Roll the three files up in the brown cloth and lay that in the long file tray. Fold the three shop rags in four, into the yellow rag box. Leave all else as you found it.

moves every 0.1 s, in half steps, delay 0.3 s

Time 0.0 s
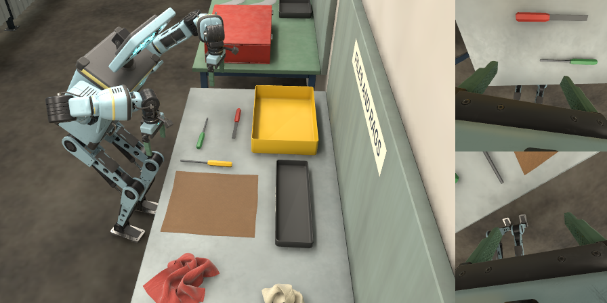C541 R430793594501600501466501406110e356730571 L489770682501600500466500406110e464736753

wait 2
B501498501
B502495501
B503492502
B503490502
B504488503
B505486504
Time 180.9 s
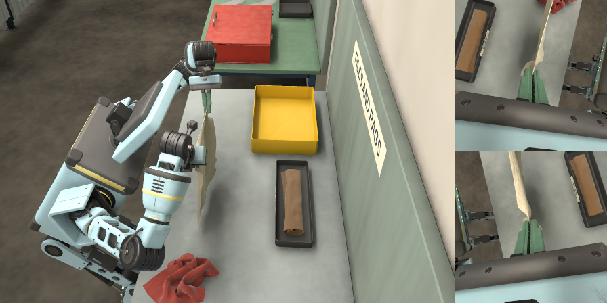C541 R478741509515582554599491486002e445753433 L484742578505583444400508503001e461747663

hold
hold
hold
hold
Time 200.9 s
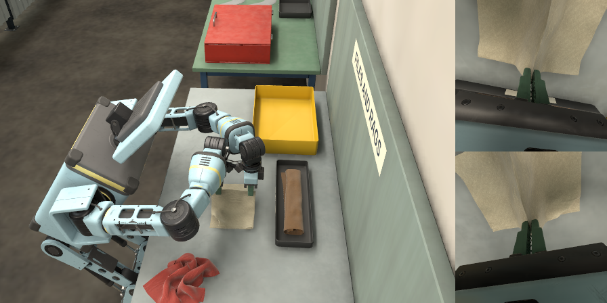C541 R493801539501600500494500400004e467758468 L522802537498600500507500600003e481763600

R499440496499492496500e489466505 L501438504501492504500
R501452494499492496500 L501452504501494504500
R501462496499492496500 L501462506501492504500
R501476496499482496500 L501476506498480502500
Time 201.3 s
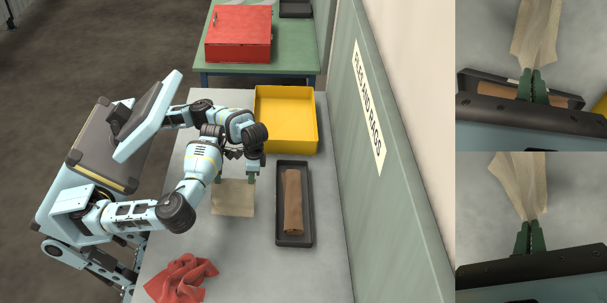C541 R493787538505600500499500400004e464750468 L522787538495600500501500600003e478755595

R501484496498470498500 L501484504498470498500
R505488495498466498500 L501488506498466498500e498488521
R507488494498466498500 L499488506498464498500
R507488492497466497500 L500488508497464497500
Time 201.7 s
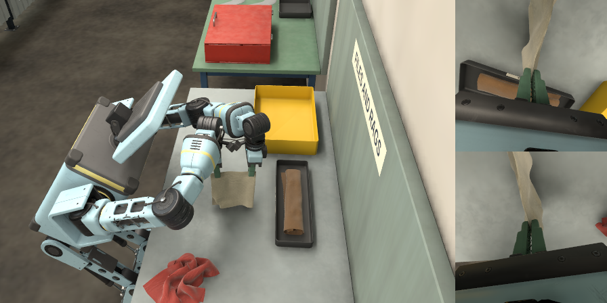C541 R493781537508600500513499401004e463748468 L522781539494600498487501599003e477752594

R507490494497466497500e493486495 L498490509497466497500
R509490494498466498500e489478494 L498490511498466498500
R511490494498466498500e493488495 L496490511498466498500
R514490491498464498500e500500498 L496490511498464498500
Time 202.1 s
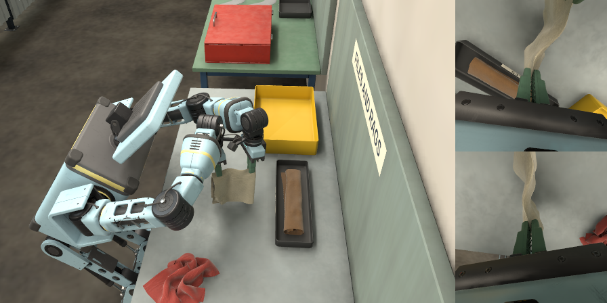C541 R495778536510600500538497408004e463747467 L522778540497600495461503592003e477750599

R517492492497464497500e502504498 L496492511498464498500
R517494492497466497500e502504498 L495492513498466498500
R516494490495466497500e502506498 L495492515497466497500
R518492490496466499500e502506500 L493494516497466497500
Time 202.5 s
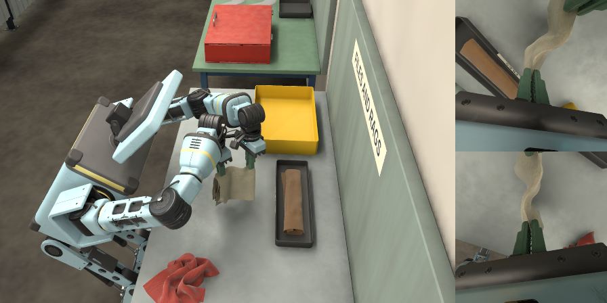C541 R498776534511599502561494421004e462746466 L521776543500600493438506579003e478749605

R521492491498466498500e500500500 L493494516498464498500
R521494491497466497500e502504500 L493494516498464498500
R522496489497466497500e502506498 L491496516498466498500
R522496489498466498500 L492496518498466498500
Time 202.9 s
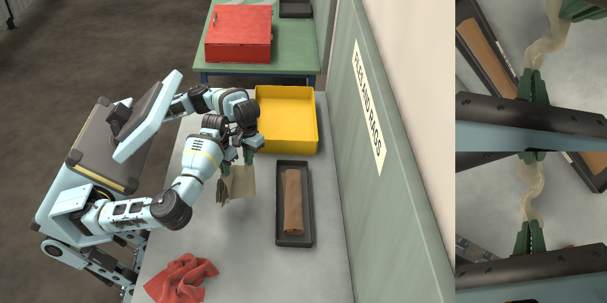C541 R502774532512599502579492440004e462747466 L520775546504600491420509559003e478748612

R524496489497466497500 L492496520498464498500
R526498490497464497500 L492496520498466498500
R526498488498464498500 L492498520498466498500
R528500488498466498500 L490500521498466498500
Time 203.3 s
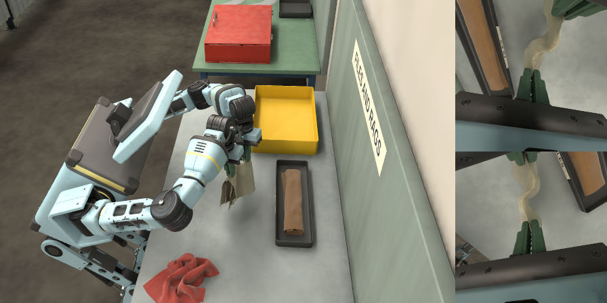C541 R507773530514599504592489462004e463748466 L518774550508599491407511536003e477747618

R526500488497468497500 L490500521498468498500e492490530
R515500495498480498500 L493500514500480498500
hold
L500500502500498500500
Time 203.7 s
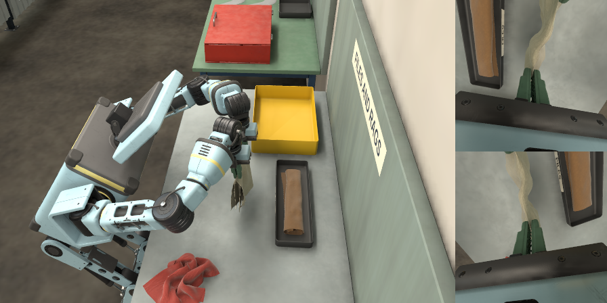C541 R513773527514599506598487488004e463750466 L516774555512599491401513511003e476746625

R500500498
hold
L500500500
hold
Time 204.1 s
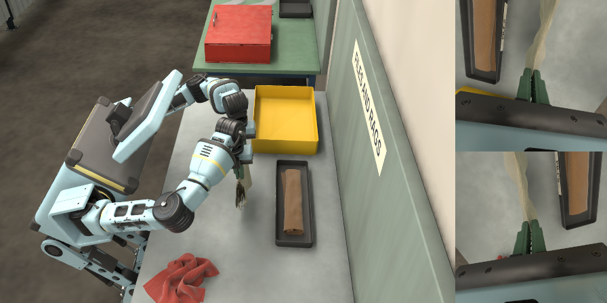C541 R513773527514599506599486490004e464750466 L516773556513599492401514508003e476745626

hold
hold
hold
hold
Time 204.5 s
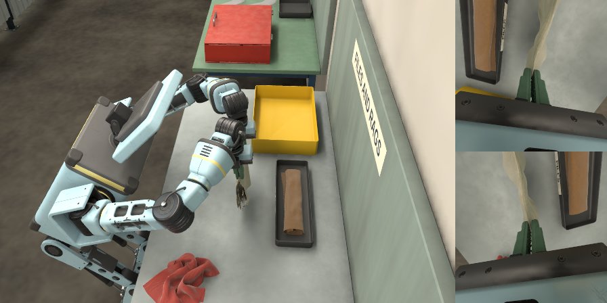C541 R513773527514599506599486490004e464750466 L516773556513599492401514508003e476745626

hold
hold
hold
hold
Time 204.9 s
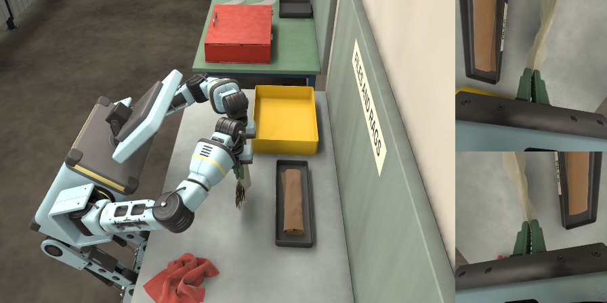C541 R513773527514599506599486490004e464750466 L516773556513599492401514508003e476745626

hold
hold
hold
hold
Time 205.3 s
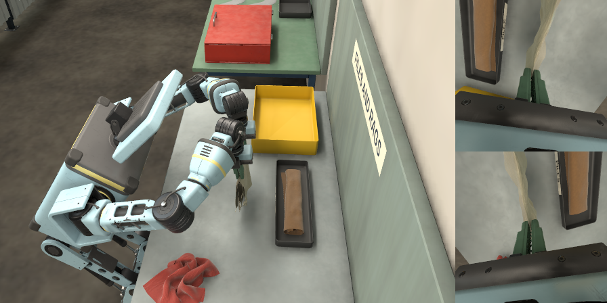C541 R513773527514599506599486490004e464750466 L516773556513599492401514508003e476745626

hold
hold
hold
hold
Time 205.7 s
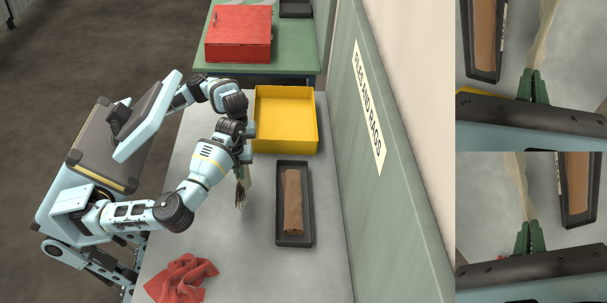C541 R513773527514599506599486490004e464750466 L516773556513599492401514508003e476745626

hold
hold
hold
hold
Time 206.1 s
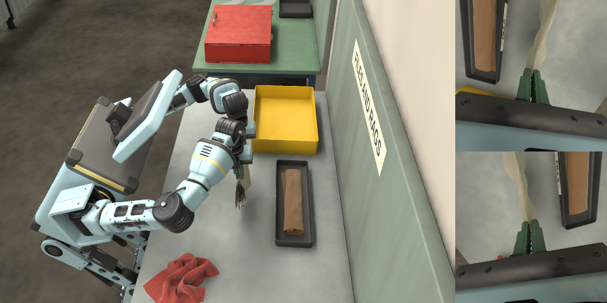C541 R513773527514599506599486490004e464750466 L516773556513599492401514508003e476745626

hold
R502434500 L502434500
R504394499 L504394499
R508486498e498488509 L506486501e496492491
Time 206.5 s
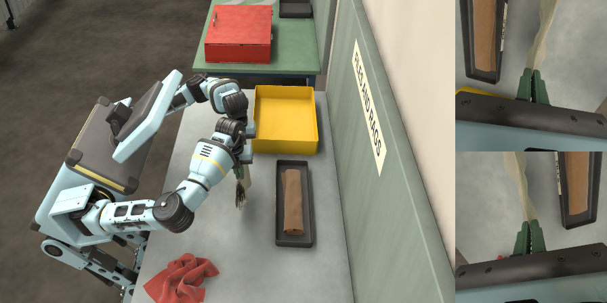C541 R513773527514599506599486490004e464750466 L516773556513599492401514508003e476745626

R514596499e512546471 L514596499e518542525
R498530500e501512485 L500530500e503512516
R474416502e483454516 L474416502e479458488
R484472501e497488503 L482472502e495488497
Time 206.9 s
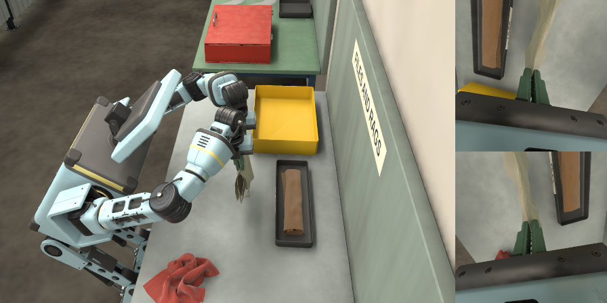C541 R515771526514599505599486490004e463748468 L517771555513599492401514508003e476744624

R520594498e518552478 L518596500e522548518
R530588495 L531590499
R500504500 L502502500
R478466501 L476464501
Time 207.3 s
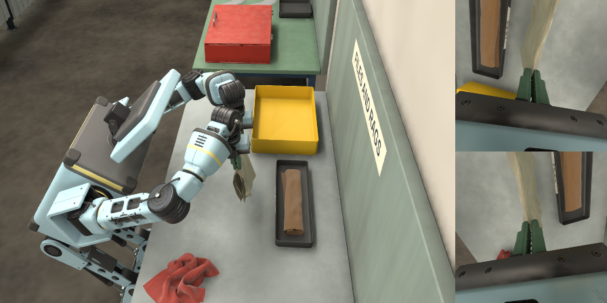C541 R513771527515599505598486490004e463748468 L516771556514599492401515508003e476744624

R484482501
hold
hold
hold
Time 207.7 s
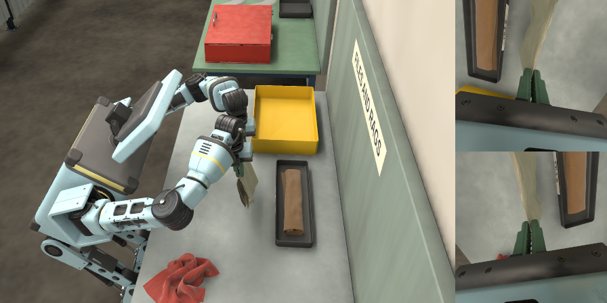C541 R512770527515599506599486490004e463748467 L515770556514599492401514508003e476744625

R496496499
hold
hold
hold
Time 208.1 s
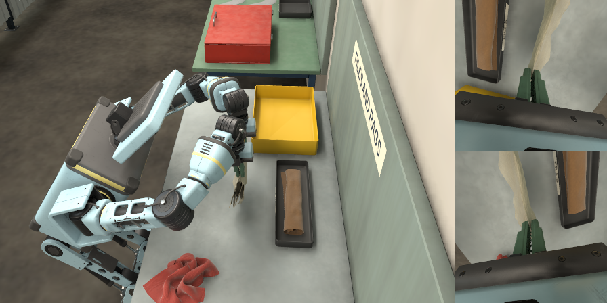C541 R513771527514599506599486490004e463748467 L516771556513599492401514508003e476744625

R502500500
hold
hold
hold
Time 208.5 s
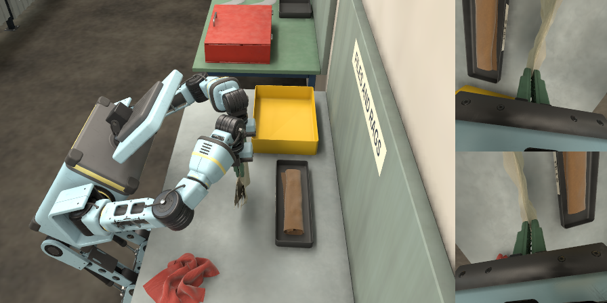C541 R513771526514599506599486490004e463748467 L516771555513599492401514508003e476744625

hold
hold
hold
hold
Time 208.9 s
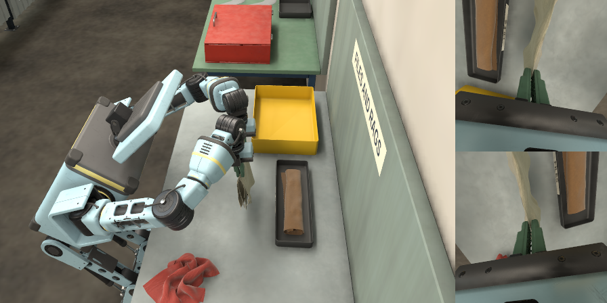C541 R513771526514599506599486490004e463748467 L516771555513599492401514508003e476744625

hold
hold
hold
hold
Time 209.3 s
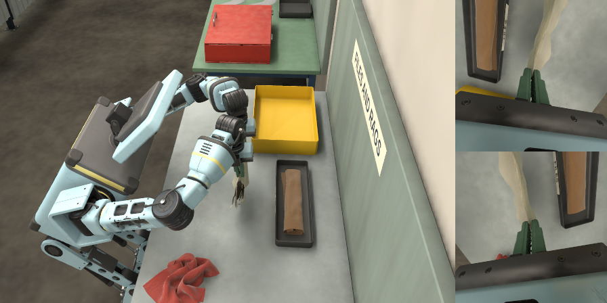C541 R513771526514599506599486490004e463748467 L516771555513599492401514508003e476744625

hold
hold
hold
hold
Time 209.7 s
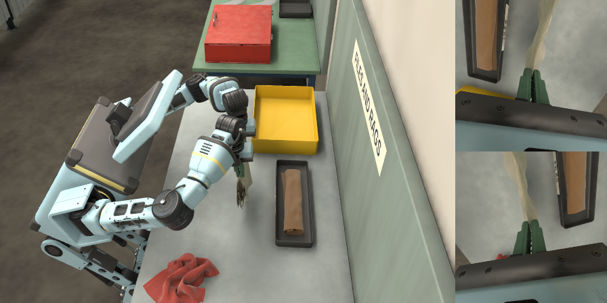C541 R513771526514599506599486490004e463748467 L516771555513599492401514508003e476744625

hold
hold
hold
hold
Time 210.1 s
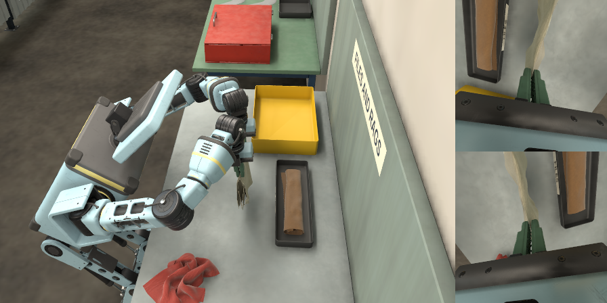C541 R513771526514599506599486490004e463748467 L516771555513599492401514508003e476744625

hold
hold
hold
hold
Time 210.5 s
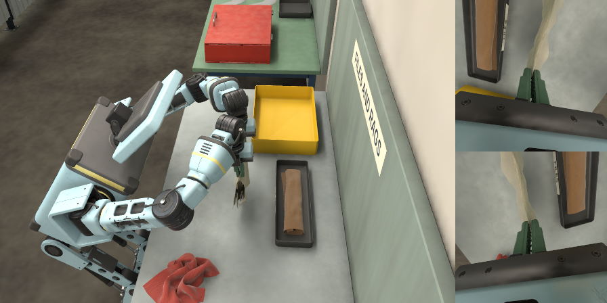C541 R513771526514599506599486490004e463748467 L516771555513599492401514508003e476744625

hold
R508490498499500496500 L508488500501500496500
R516478499500500490500 L516478500500498492500
R518472498499500488500 L520472500499498488500
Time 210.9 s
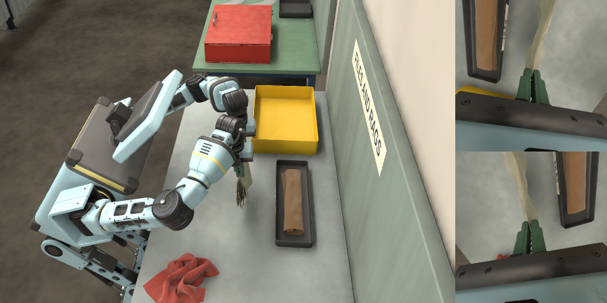C541 R513771526514599506599486490004e463748467 L516771555513599492401514508003e476744625

R518472498498500490500 L520474500499500488500
R518474498498500490500 L518474500500500490500
R518476498500500490500 L518474500498498490500
R510486498 L510484500
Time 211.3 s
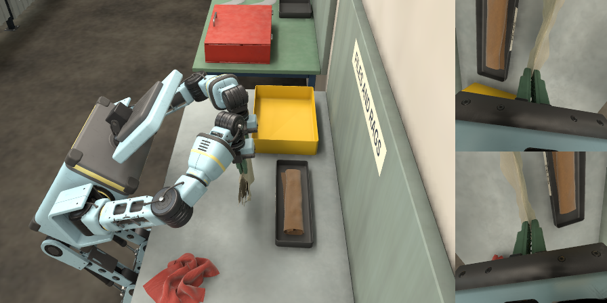C541 R517765526521598505597479490004e463746469 L520766555521598492403521507003e475742623

R504494499499500496500 L504496499
hold
hold
hold
